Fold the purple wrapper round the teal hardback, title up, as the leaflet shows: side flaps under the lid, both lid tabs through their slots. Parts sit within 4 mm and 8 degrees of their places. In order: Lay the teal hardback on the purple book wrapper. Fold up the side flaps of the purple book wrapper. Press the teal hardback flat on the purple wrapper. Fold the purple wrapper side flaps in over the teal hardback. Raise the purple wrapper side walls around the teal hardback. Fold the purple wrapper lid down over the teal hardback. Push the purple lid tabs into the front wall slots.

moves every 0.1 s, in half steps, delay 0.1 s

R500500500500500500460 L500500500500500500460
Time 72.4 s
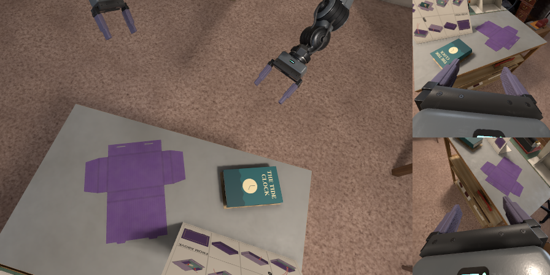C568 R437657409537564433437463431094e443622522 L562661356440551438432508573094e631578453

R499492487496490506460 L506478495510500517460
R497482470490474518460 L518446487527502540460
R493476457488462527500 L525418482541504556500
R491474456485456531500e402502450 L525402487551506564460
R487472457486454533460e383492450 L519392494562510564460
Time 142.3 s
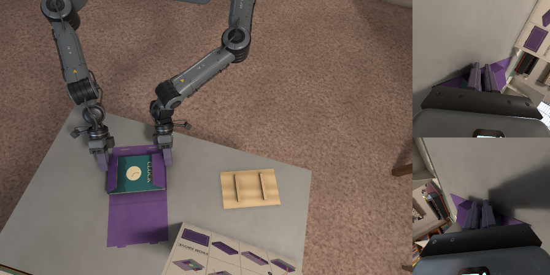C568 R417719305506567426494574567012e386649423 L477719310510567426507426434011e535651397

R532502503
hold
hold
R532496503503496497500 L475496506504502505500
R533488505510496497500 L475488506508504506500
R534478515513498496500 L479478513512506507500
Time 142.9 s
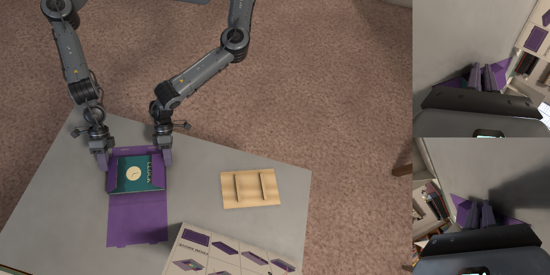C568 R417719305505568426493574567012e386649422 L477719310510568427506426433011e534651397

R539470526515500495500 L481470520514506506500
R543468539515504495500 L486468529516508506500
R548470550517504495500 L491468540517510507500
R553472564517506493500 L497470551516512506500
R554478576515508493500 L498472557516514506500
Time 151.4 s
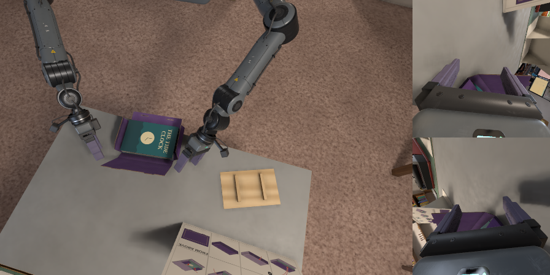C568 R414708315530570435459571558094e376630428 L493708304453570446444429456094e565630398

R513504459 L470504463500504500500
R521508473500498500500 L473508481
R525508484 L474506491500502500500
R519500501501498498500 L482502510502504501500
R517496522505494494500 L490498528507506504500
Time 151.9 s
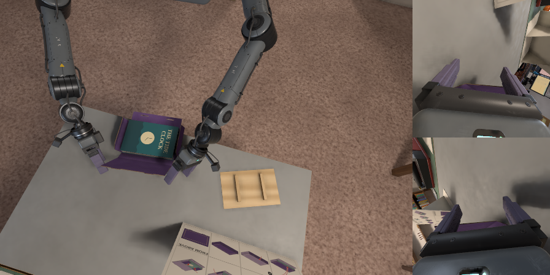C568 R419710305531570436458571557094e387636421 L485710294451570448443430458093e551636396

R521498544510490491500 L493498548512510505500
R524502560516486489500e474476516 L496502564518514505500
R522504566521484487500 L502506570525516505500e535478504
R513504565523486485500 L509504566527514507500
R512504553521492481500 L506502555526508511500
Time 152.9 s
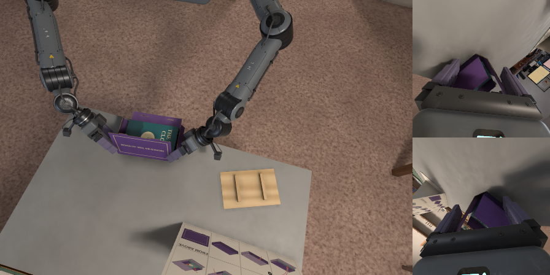C568 R427711327559570460474563573094e375635428 L484711318432570479453437438094e566636398

R528504510508514485500 L477502520514486511500
R526504505507512488500 L479506513511488507500
R518502503 L483500507506494505500
L485498505501498504500
R518498497499500496500
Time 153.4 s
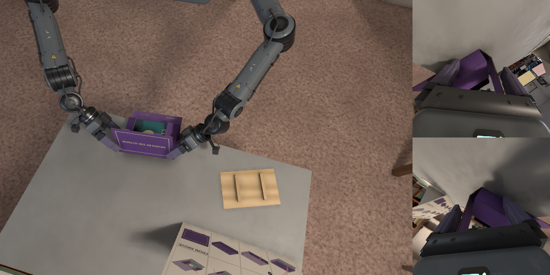C568 R430712330561567459488559580094e372638430 L482712322430568479465441427094e569639399

R516498497499502496500
hold
hold
R519496501489492491496 L483498507493508512496
R521494502478482488490 L482496510484518517490
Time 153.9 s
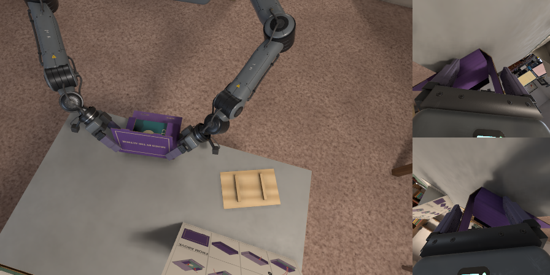C568 R430712330561568459488559580094e372638430 L482712322430568479465441428094e569639399

R523494506476478489500 L481496512480522518500
R521496506475478493481 L483496511478520517481
R519498507474480495500 L483498513475520514500
R519500509473482500474 L484502515474520510480
R521504508475484507500 L483506513475516501500
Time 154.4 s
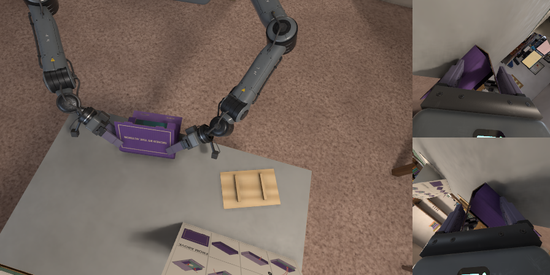C568 R431711331572556459477575562076e369642432 L481711324419556482459425448076e573643400

R523508508480484516488 L482512516476514490489
R521510506485486521500 L482512516478514484500e484474494
R523510506488488522492 L479512515480514481492e476470490
R523512506491490526500 L481512514483510478500
R522510504494492529493 L479512513485508477493
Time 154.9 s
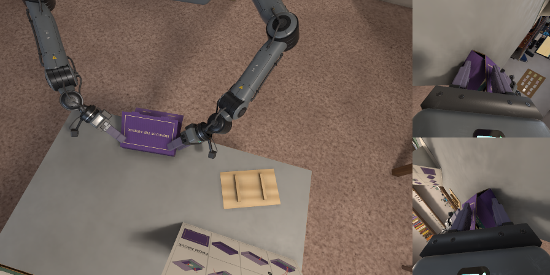C568 R432713333565564459453577544046e371635431 L481713325426564480441424473045e570635399

R522510504494494529500 L481512514486508475500
R521508502494492529495 L479510513486508475496
R521510502494490529500 L481512512486508475500
R523510501493490527496 L478510511486512475496e460486493
R521510502495488526500e530492481 L478512511487512477500e463492494
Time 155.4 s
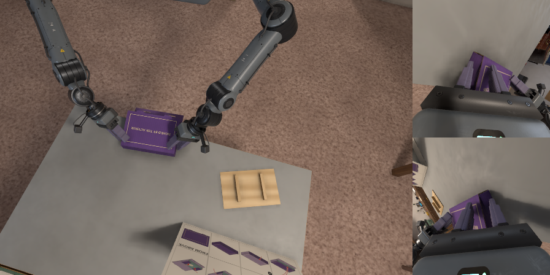C568 R433714334548578459431562537037e376627428 L481714326443578474423438485036e564627398

R523510501495486526496e528502481 L478512511487512479496e463496494
R521510500492484523500 L480510510486516481500e474504495
R520508498491482517500 L480510508485520486500e482508497
R520508498488476510500e503510497 L481508506486524496500
R520506498486470502500e489522503 L481508506487530504500
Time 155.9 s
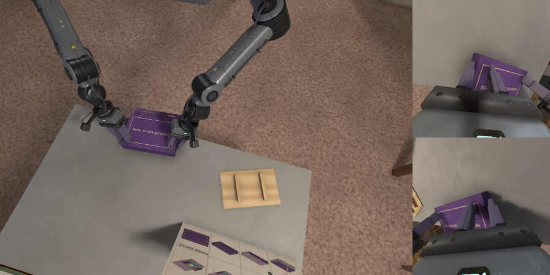C568 R433715334531586459413543524032e382623425 L480715327459586470410457503032e557624398

R521508500484468501500 L481508508485532507500
R519506501485470500500 L481508508487530506500
R517508501491480498500 L482508510493520504500e506518498
R517508501 L484508509497510503500
hold
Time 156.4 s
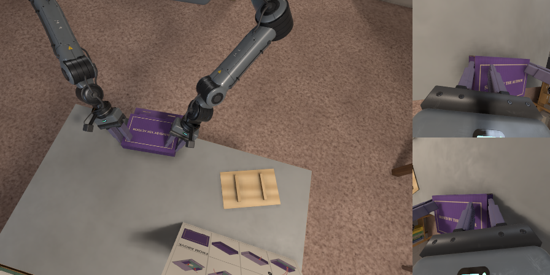C568 R434714333538582458409542499033e379625426 L479714326451582470414458527033e561625398

hold
R511508503499496496504 L490510507
R505508503499496496509 L493512506501504502503
R501506504 L498512507
R496500507498498501512 L500514506
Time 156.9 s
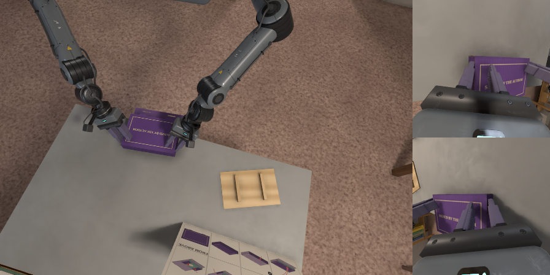C568 R434714333540581458410543498032e379625427 L479714326450582471414458528032e561626398

R493488512 L500516506
R493474517501502502500 L500520506500502500503
R508470539504506513500
R529472562506510525500
R538478570507512531500
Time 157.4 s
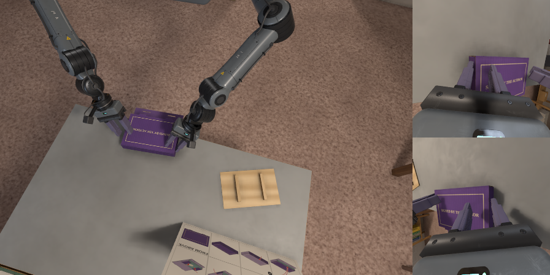C568 R435709340533584458407536500045e376620429 L479715326448581471415456529036e562626398

R538486570510514533500
R539492568510514533500e568452477
R540496563507512531503e580456476
R543500560500510529500e577468477
R546504557490508524509e571482479
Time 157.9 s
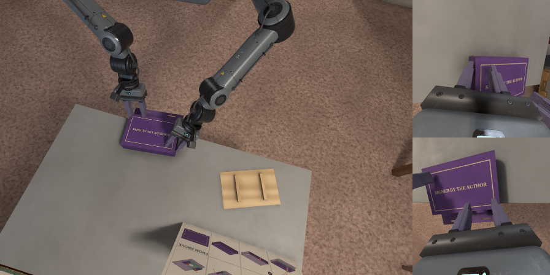C568 R446706358502592461401508513045e391607426 L479715326448580471415456529036e562627398

R552512553480506516500e563492481
R555522550472502511507e567502480
R557530545467500508500
R560536538466500506504
R558542526468500505500
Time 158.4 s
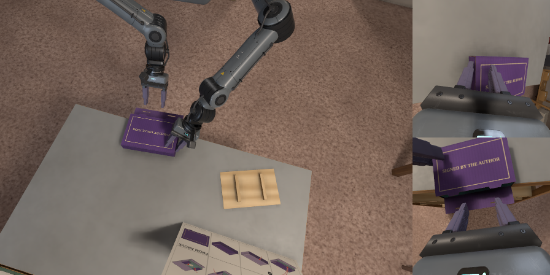C568 R461711371490579440401500516065e410606420 L479715326448580471415456529035e562627398

R557546514473500506500
R558550506480500504500
R554556500488500502500e577570492
R535556492492500502500e535574492
R514550485e502568491
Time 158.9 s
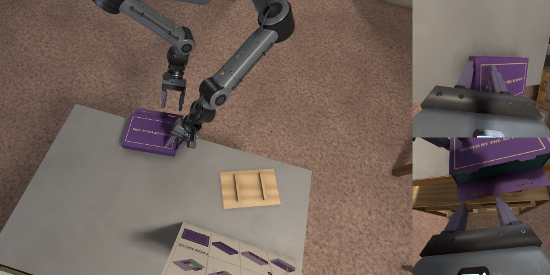C568 R477724373488565425401501516065e437621416 L479715326448580471415456529036e562627398

R500530479e481548491
R495512476e476520497
R493504485
hold
hold
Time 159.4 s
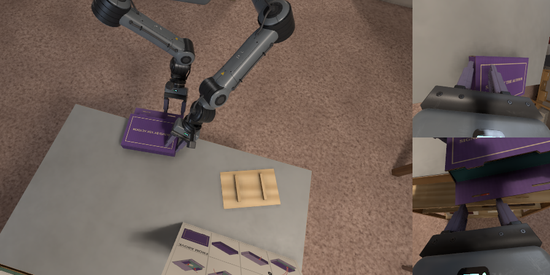C568 R478730367488564425401500516065e434632414 L479715326448580471415456529035e562627398

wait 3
R499502504
R498502507
hold
hold
R499502504
hold
R499496504
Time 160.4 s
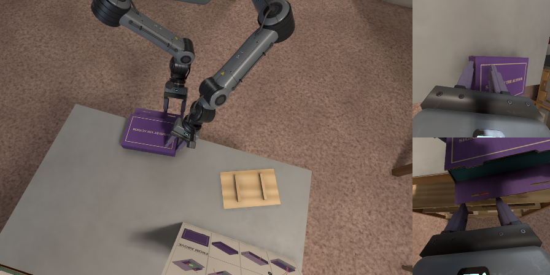C568 R478730368488564425401500516065e434632414 L479715326448580471415456529035e562627398

R497484505
R497476503 L500520506
R496474501
R498474499 L500522506
R496474495
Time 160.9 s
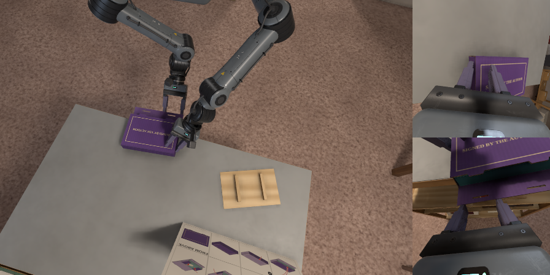C568 R478725368488565425401500516065e433629414 L479715326448580471415456529036e562627398

R497474490
R495476485
R494480481
R494484479 L498524509
R494488479498500501500
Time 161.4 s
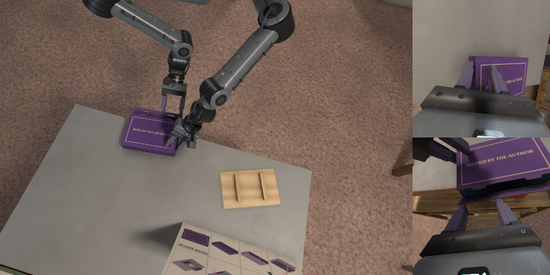C568 R477718364488565425401500516065e430624414 L479715326448580471415455529036e562627398

R494496481
R493502485
R492504488 L499524511
R495500489
R495502491 L500524513
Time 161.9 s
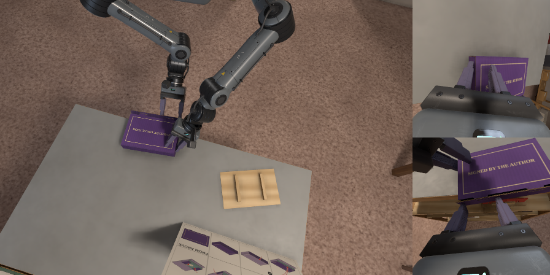C568 R476717360488564424401500516065e429624414 L479715326448580471415455529036e563627398

R496502493
R496502495
R496502495
L500524515
hold
hold
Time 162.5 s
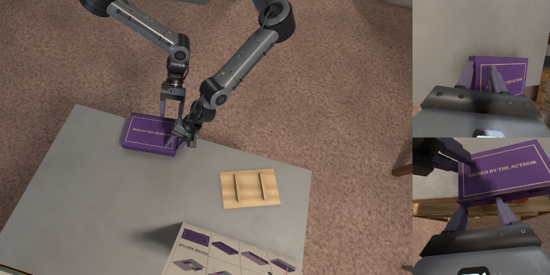C568 R476717358488565425401500516065e428624414 L479715326448580470415455529036e563627398

R496502499 L499518511
R497502503 L500514508
L499512504
L500510500
R498502501 L500510494
R498502494 L498510486
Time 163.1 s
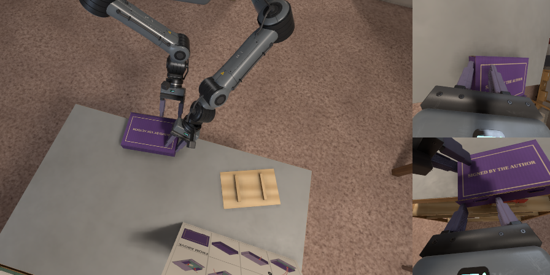C568 R476717359488564424401500516065e428624414 L479715326448581472415456529036e561627398

R495500485 L498510478
R496500478 L496508472
R494500475 L497508470
R495500468 L497510468
R492500461e500498500 L498510465
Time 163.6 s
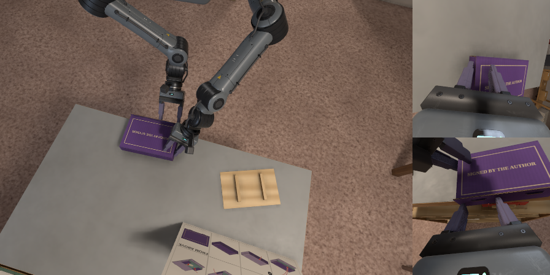C568 R475717354488564424401500516065e427624414 L478715321448581472415456529036e557628397

R492500461 L496508466
R494498475 L500508479
R497500490 L500508494
hold
hold
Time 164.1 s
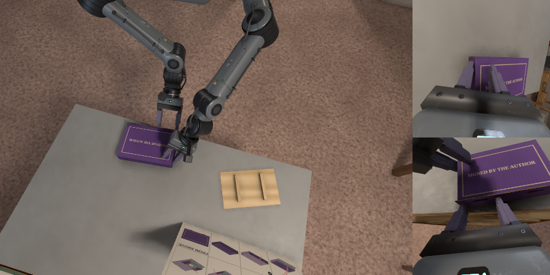C568 R474717347487564425401500516065e427624414 L477715314448581471415456529036e551631396

R501498510 L508502500499500498509
R502494522500500500504 L512492498499500498516
R496488537504500499500 L519480501
R483478541508500498509 L521468502499500498523
R464468540512500498500 L523462506
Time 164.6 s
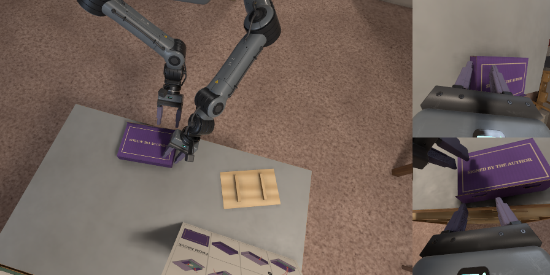C568 R474716352488565425401500516065e426622414 L479713315449581471415457529048e553629396

R448462541512500498514 L522460512500500500510
R439464535512500498500e429454519 L525464515
R437468527514500498505e428458524 L527466519499500498510
R429468521514500498500e423462529 L525466522
R422470519512500498506 L526466524500502500510
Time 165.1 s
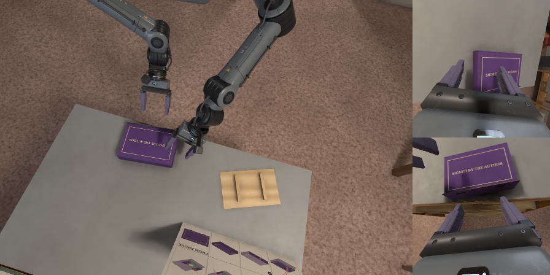C568 R458705362489574434401500516084e404609420 L487701319450581471414458529078e565619400

R418472518512500498500 L525468528e536468516
R413472516514500498505 L526468532502500499506
R405474510514500498500 L527470534
R407476505511500497500 L525472534
R442484503508500498500 L515482523
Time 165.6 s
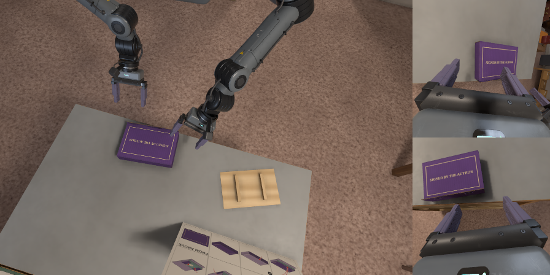C568 R436698365491581442401500516094e383605430 L493693326450581471414458529094e573613404

R482496501
hold
R501500498
hold
hold
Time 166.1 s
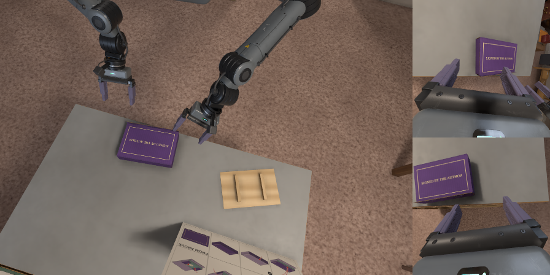C568 R428696365491583445401500516094e376604435 L495691329450581471414457529094e577611406

hold
hold
hold
hold
hold
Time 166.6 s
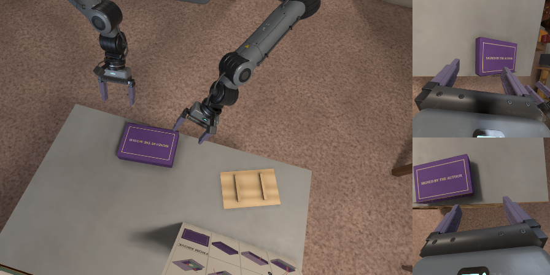C568 R428696365491583445401500516094e376604435 L495691329450582471414457529094e577611406

hold
hold
hold
hold
hold
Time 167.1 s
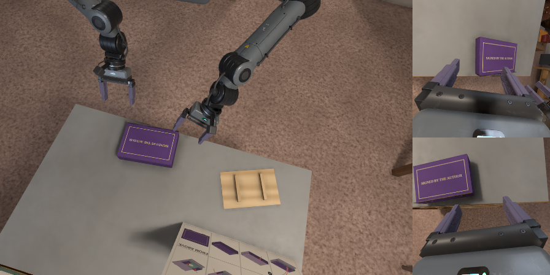C568 R428696365491583445401500516094e376604435 L495691329450581471414457529094e577611406

done
